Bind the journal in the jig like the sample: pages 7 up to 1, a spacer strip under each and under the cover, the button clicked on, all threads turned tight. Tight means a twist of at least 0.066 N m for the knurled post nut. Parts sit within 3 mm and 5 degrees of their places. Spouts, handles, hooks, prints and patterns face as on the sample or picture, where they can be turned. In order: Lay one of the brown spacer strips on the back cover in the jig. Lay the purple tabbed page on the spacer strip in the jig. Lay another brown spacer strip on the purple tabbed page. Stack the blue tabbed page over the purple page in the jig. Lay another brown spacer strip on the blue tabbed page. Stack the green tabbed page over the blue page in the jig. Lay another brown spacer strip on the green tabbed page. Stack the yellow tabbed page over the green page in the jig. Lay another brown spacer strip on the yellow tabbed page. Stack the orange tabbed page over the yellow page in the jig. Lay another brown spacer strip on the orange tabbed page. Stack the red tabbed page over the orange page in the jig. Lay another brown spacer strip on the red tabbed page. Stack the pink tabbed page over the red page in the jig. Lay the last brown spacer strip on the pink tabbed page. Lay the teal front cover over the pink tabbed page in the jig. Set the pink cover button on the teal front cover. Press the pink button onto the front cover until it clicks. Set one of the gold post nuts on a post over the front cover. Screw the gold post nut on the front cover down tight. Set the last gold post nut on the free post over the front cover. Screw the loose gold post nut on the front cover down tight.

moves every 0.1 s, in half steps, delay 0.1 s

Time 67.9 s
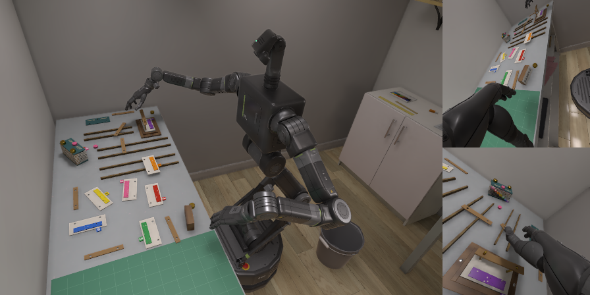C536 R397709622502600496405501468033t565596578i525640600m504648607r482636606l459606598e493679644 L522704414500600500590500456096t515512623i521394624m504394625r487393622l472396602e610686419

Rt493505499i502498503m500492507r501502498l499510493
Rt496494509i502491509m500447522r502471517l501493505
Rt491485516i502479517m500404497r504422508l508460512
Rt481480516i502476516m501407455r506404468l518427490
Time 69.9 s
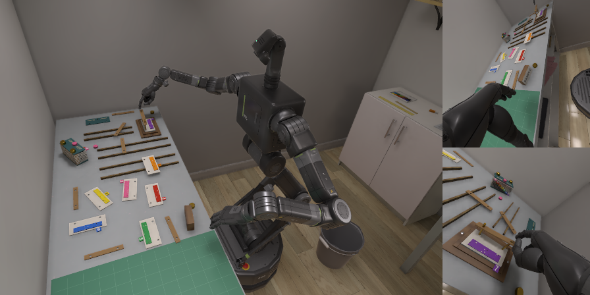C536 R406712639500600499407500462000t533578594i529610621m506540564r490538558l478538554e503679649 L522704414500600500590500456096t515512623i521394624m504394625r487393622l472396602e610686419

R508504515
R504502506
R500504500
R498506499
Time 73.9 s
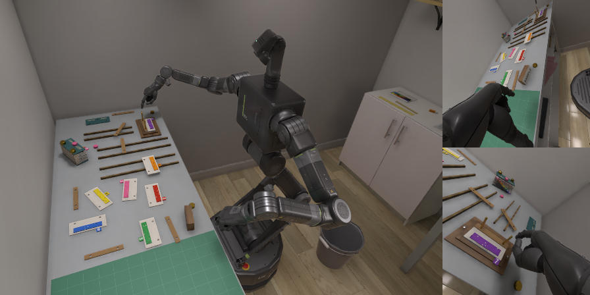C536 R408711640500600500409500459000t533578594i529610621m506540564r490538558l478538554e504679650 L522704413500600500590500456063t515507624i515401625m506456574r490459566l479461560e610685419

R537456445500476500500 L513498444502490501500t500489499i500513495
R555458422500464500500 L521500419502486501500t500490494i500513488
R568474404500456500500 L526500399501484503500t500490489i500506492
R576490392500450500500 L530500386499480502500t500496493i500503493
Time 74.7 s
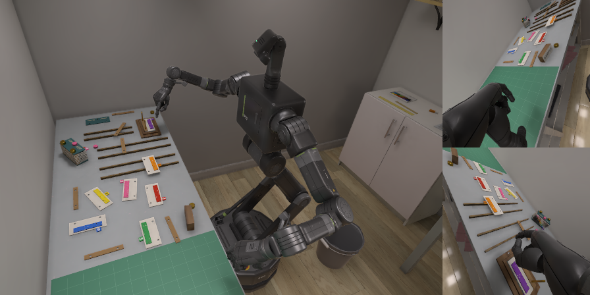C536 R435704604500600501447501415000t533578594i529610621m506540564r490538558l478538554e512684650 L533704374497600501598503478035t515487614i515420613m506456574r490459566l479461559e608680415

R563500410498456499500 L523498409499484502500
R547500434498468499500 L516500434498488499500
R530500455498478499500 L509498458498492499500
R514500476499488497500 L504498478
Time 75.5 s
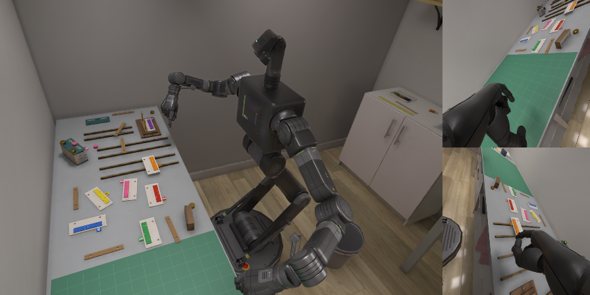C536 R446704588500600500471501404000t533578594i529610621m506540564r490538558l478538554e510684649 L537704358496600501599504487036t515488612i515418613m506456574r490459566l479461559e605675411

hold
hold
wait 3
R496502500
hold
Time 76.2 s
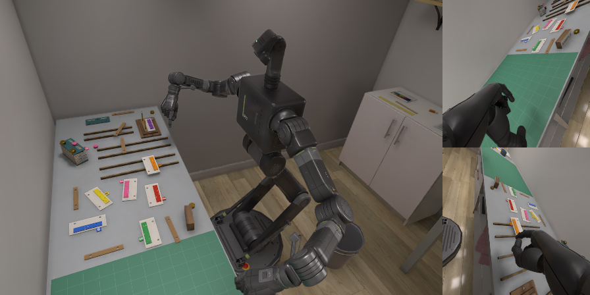C536 R446704588500600500471500404000t533578594i529610621m506540564r490538558l478538554e510684649 L537704358496600501599504488036t515488612i515418613m506456574r490459566l479461559e605675411

hold
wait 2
B500501496
B501503487
B501505476
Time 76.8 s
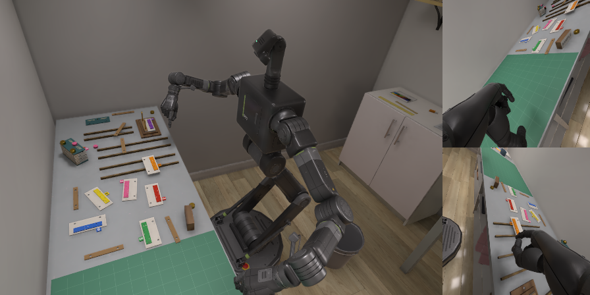C536 R447704589500600500469500405000t533578594i529610621m506540564r490538558l478538554e512684649 L534704358496600501599504487036t515488612i515418613m506456574r490459566l479461559e604675410

B502506466
B502508458
B503510450
B504511442
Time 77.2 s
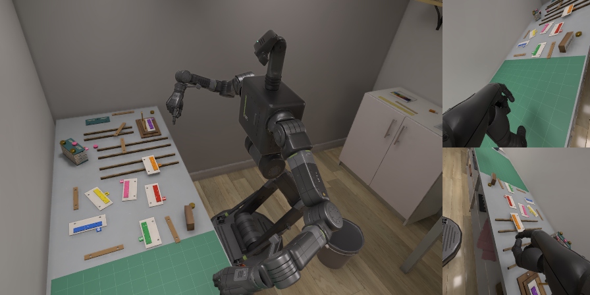C536 R455704599500600500458500409000t533578594i529610621m506540564r490538558l478538554e526684651 L514704359496600501597504475036t515488612i515418613m506456574r490459566l479461559e589675402

B505512435
B505513428
B505514423
B505515419
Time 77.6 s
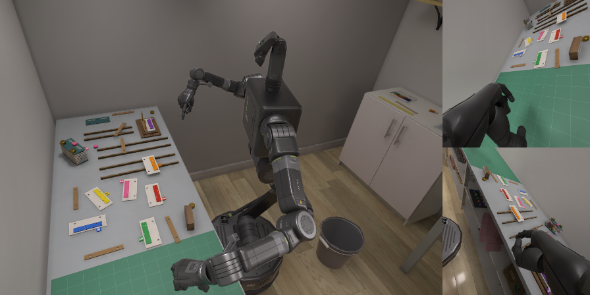C536 R470704613500600500441500419000t533578594i529610621m506540564r490538558l478538554e551684649 L480704366497600502590504456036t515488612i515418613m506456574r490459566l479461559e562675393

B505516418
B505516416
B506516416
B506515417
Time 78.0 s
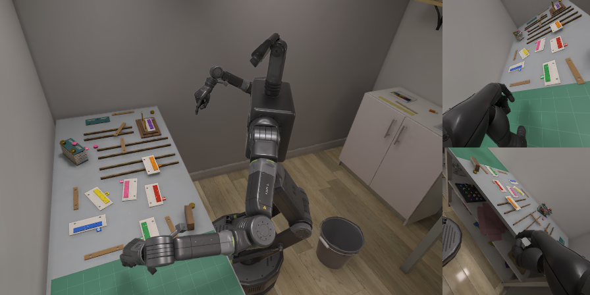C536 R492704624500600500423500436000t533578594i529610621m506540564r490538558l478538554e579684641 L442704383497600503576504435036t515488612i515418613m506456574r490459566l479461559e528675389

B505515419
B505514423
B505514426
B504513431
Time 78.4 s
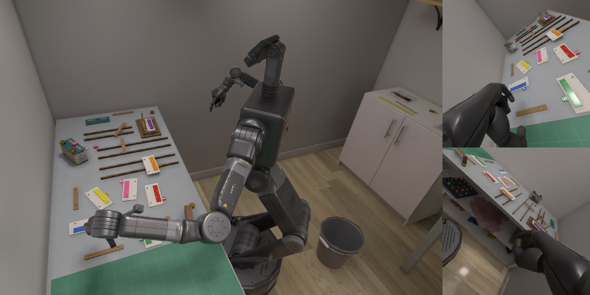C536 R515704631500600500411500455000t533578594i529610621m506540564r490538558l478538554e603684627 L411704407498600503560504420036t515488612i515418613m506456574r490459566l479461559e497675394

B503512438
B503510447
B503509455
R500500504 L498498504 B503507463
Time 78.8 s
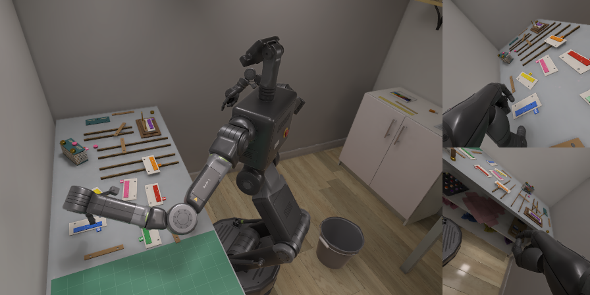C536 R531704632500600500404500470000t533578594i529610621m506540564r490538558l478538554e618684614 L393704427499600503546504411036t515488612i515418613m506456574r490459566l479461559e475675401

B502505473
B501503482
hold
hold
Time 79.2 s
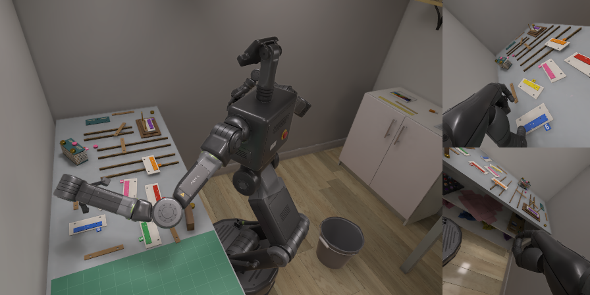C536 R537704632500600500403500476000t533578594i529610621m506540564r490538558l478538554e623684609 L387704436499600503541504409036t515488612i515418613m506456574r490459566l479461559e468675405

hold
hold
hold
hold
L488506501
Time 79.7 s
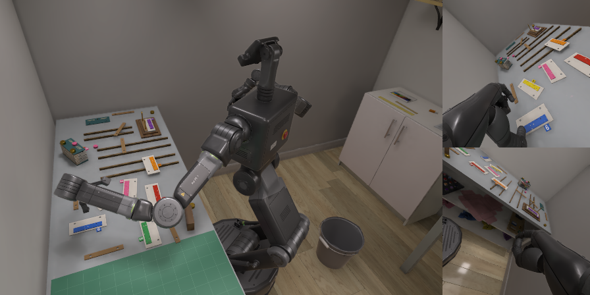C536 R537704632500600500403500476000t533578594i529610621m506540564r490538558l478538554e623684609 L387704436499600503541504409036t515488612i515418613m506456574r490459566l479461559e468675404

L476516500
L454532498500502500500
L437548497
L435564498500502500500
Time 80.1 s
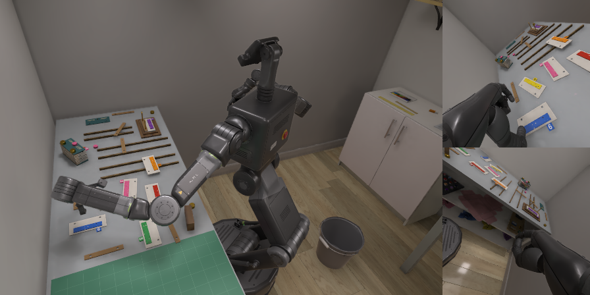C536 R537704632500600500403500476000t533578594i529610621m506540564r490538558l478538554e623684609 L381709435499600504540504408036t515488613i515418613m506456574r490459566l479461559e461673409

L445574498
L466570502497502501500
L484556501
L496540500
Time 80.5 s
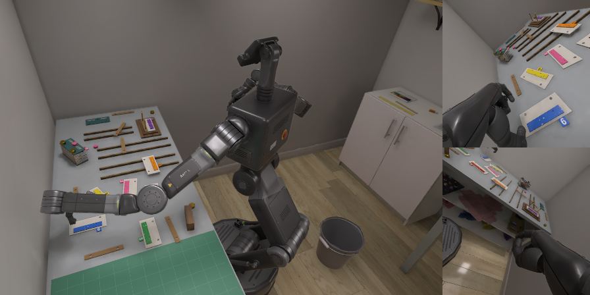C536 R537704632501600500403501476000t533578594i529610621m506540564r490538558l478538554e623684609 L371722435499600503539503408036t515488612i515418613m506456574r490459566l479461559e453675419

L500528500
L500518500
L501514503
L499508502
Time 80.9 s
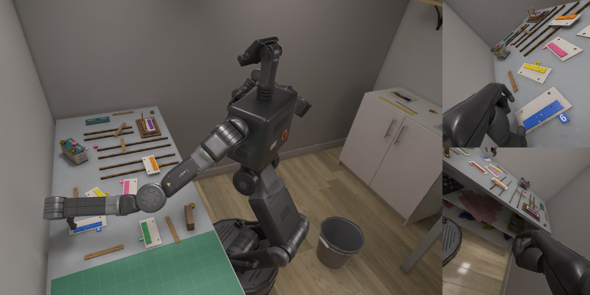C536 R537704632500600500403500476000t533578594i529610621m506540564r490538558l478538554e623684609 L371728434499600503539503408036t515488612i515418613m506456574r490459566l479461559e453676421

L499504502
hold
hold
hold
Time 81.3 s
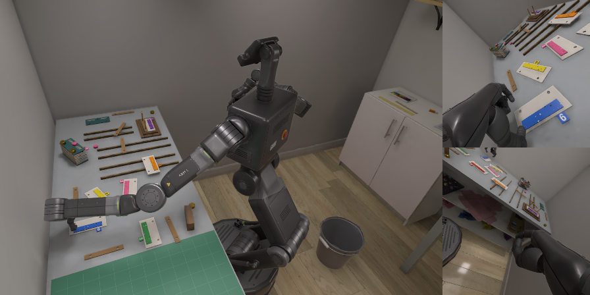C536 R537704632500600500403500476000t533578594i529610621m506540564r490538558l478538554e623684609 L371729435499600503539503408036t515488613i515418613m506456574r490459566l479461559e453676421

hold
hold
hold
L502498501
hold
L502498501
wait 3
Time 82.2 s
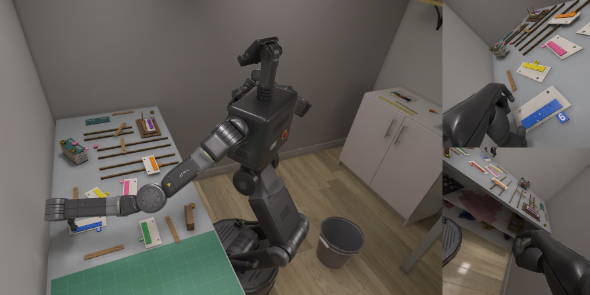C536 R537704632500600500403500476000t533578594i529610621m506540564r490538558l478538554e623684609 L371729435499600503539503408036t515488612i515418613m506456574r490459566l479461559e453677420

L507498503t500503504i500497504
L518498509
L537498515
L550500520502500501500
L552508520
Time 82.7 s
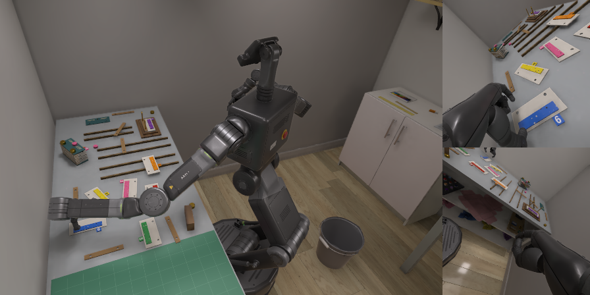C536 R537704632501600500403500476000t533578594i529610621m506540564r490538558l478538554e623684609 L376729436499600503539503408041t515491616i515415617m506456574r490459566l479461559e461680414

L545518517
L527530513
L512538508
L503540504
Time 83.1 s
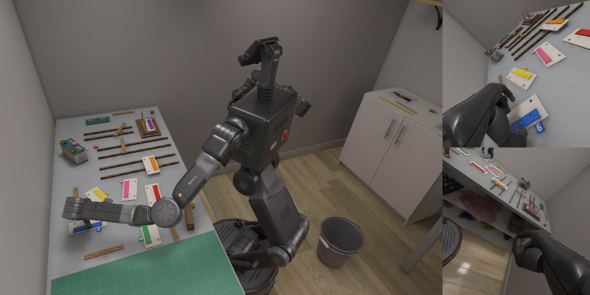C536 R537704632500600500403500476000t533578594i529610621m506540564r490538558l478538554e623684609 L384734439498600504539504408041t515491617i515415617m506456574r490459566l479461559e467684411

L501536503
L499524502
L500514500
L500516500t499497497i500503496
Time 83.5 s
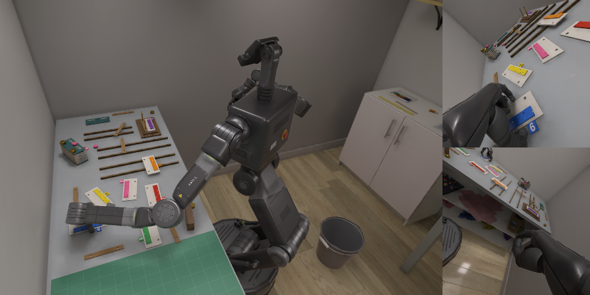C536 R538704632500600500403500476000t533578594i529610621m506540564r490538558l478538554e623684609 L384739439498600503539504408041t516492616i515415617m506456574r490459566l479461559e467686412

Lt500495496i501502498
Lt500495500i501504500m500500498r500500498l500500499
Lt500494499i500505499m500500497r500500497l500500497
L498506504i500505499m500500497
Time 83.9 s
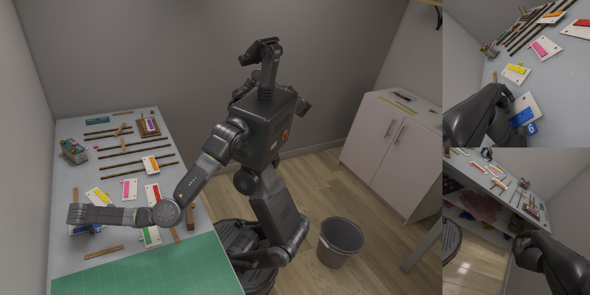C536 R537704632500600500403500476000t533578594i529610621m506540564r490538558l478538554e623684609 L384739439498600503539503408036t515488613i515418616m506456573r490460565l479461559e467686413

L499504502m500500497r500500497l501500497
L499496502m500500497r500500497
L499484502m500500497l501499498
L499470502i501503499m500500497r500499497l500499498
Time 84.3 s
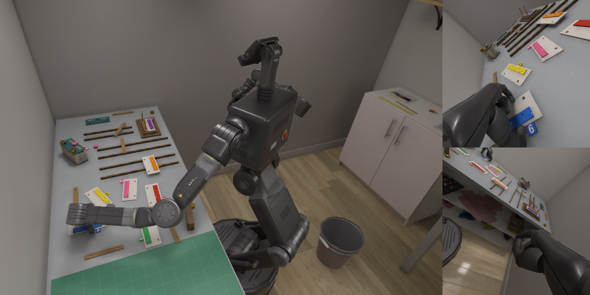C536 R537704632500600500403500476000t533578594i529610621m506540564r490538558l478538554e623684609 L384739439498600503539504408033t515486612i515420615m506456569r490460561l479460555e467686412

L499460502m500500497l500499498
L502462501m500500497r500499498l500499498
L501470503i500503499m500499498r500499498
L499480502
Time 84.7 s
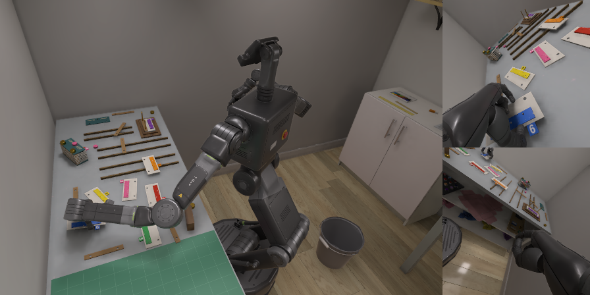C536 R537704632500600500403500476000t533578594i529610621m506540564r490538558l478538554e623684609 L384732439498600503539504408033t515486613i516420614m506456565r490459559l478459553e468683410

Lr500499499
hold
hold
hold
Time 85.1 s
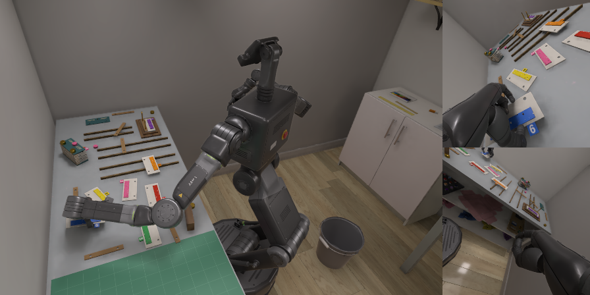C536 R537704632500600500403500476000t533578594i529610621m506540564r490538558l478538554e623684609 L384731439498600504539504408034t515486613i515420614m506455565r490458557l478459552e467683410

L501488512500496500500
L504476524501492498500
L507454545499484497500
L511434565499474497500
L515416589501464498500
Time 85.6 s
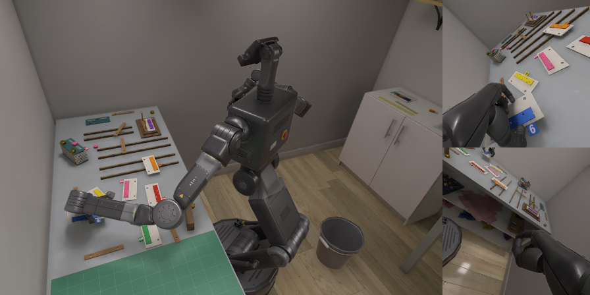C536 R537704632500600500403500476000t533578594i529610621m506540564r490538558l478538554e623684609 L385724445499600503546503411034t515486613i515420614m506455565r490458557l478459552e469682407

L519408609502458496500
L519416618502454496500
L521434623502452496500
L521462623504450495500
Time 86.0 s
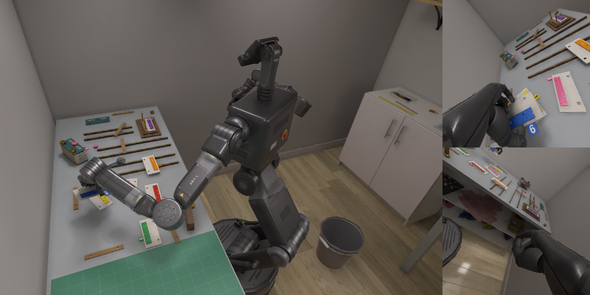C536 R537704632500600500403500476000t533578594i529610621m506540564r490538558l478538554e623684609 L389708467500600503570502429034t515486613i515420614m506455565r490458557l478459552e467678407

L519482622504450495500
L521494623504450495500
L521498623505450498500
L520498620505450498500
